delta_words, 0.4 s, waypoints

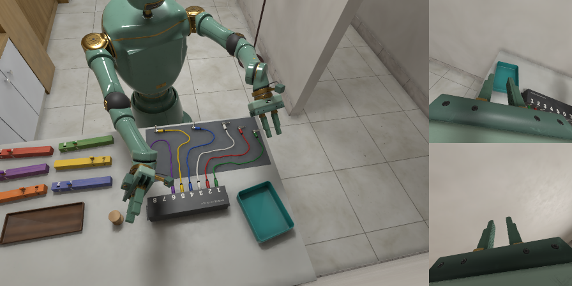R -166 633 186, 6 -35 -94, 50 -80 33, 25. L 246 686 490, 32 54 -78, -92 -1 -39, 28. Camera 970, 5 84 54, 100 -6 0

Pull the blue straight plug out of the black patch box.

R right 57 up 43 away 16 tipnear 6 ccw 6 tipleft 28 L right 0
